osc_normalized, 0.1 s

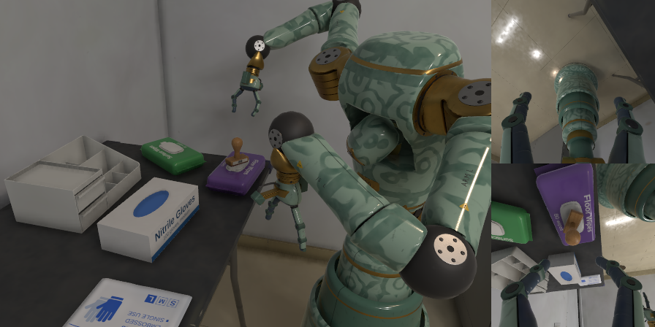R 158 -390 194, 36 22 -91, -52 85 -1, 48, tips 0 -30 96, 0 29 97. L 330 51 140, 0 0 -100, 0 -100 0, 83, tips 0 50 96, 0 -49 97. Camera 656 472 519, -46 -78 -44, -87 50 1

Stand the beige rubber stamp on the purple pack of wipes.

[-0.002, -0.002, 0.032, 0.000, 0.000, 0.000, -0.15, 0.000, 0.000, 0.000, 0.000, 0.000, 0.000, 0.002, -0.001, -0.001, 0.000, 0.000, 0.000, -1.00, 0.000, 0.000, 0.000, 0.000, 0.000, 0.000]
